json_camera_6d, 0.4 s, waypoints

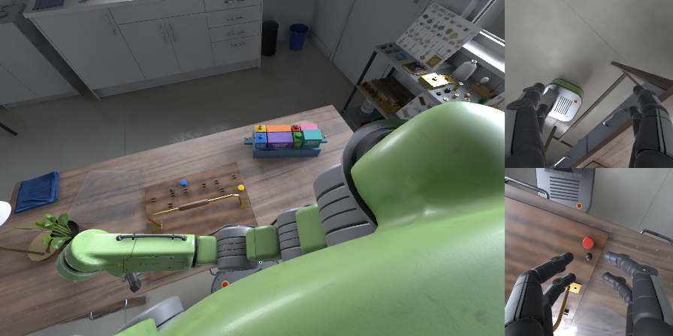R -336 294 610, -2 48 88, -78 54 -31, 44, tips 19 -30 147, 18 30 147, -18 30 147, -18 -30 147. L -532 618 397, 0 50 87, -84 -48 27, 126, tips 18 74 147, 18 -74 147, -18 -74 147, -18 74 147. Base. Head -30 60. Camera 778, 0 -50 -87
{"right": {"position": [-0.336, 0.294, 0.610], "rotation": [0.623, 0.694, -0.362, -0.782, 0.541, -0.309], "gripper": 0.044, "thumb": [0.019, -0.030, 0.147], "index": [0.018, 0.030, 0.147], "middle": [-0.018, 0.030, 0.147], "ring": [-0.018, -0.030, 0.147]}, "left": {"position": [-0.532, 0.618, 0.397], "rotation": [-0.549, 0.723, -0.420, -0.836, -0.476, 0.273], "gripper": 0.126, "thumb": [0.018, 0.074, 0.147], "index": [0.018, -0.074, 0.147], "middle": [-0.018, -0.074, 0.147], "ring": [-0.018, 0.074, 0.147]}, "base": [0.000, 0.000, 0.000], "head": [-0.523, 1.047]}

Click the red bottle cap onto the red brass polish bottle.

{"right": {"position": [-0.335, 0.330, 0.674], "rotation": [0.623, 0.696, -0.358, -0.782, 0.538, -0.314], "gripper": 0.044, "thumb": [0.019, -0.030, 0.147], "index": [0.018, 0.030, 0.147], "middle": [-0.018, 0.030, 0.147], "ring": [-0.018, -0.030, 0.147]}, "left": {"position": [-0.532, 0.617, 0.397], "rotation": [-0.549, 0.723, -0.420, -0.836, -0.476, 0.274], "gripper": 0.126, "thumb": [0.018, 0.074, 0.147], "index": [0.018, -0.074, 0.147], "middle": [-0.018, -0.074, 0.147], "ring": [-0.018, 0.074, 0.147]}, "base": [0.000, 0.000, 0.000], "head": [-0.523, 1.046]}
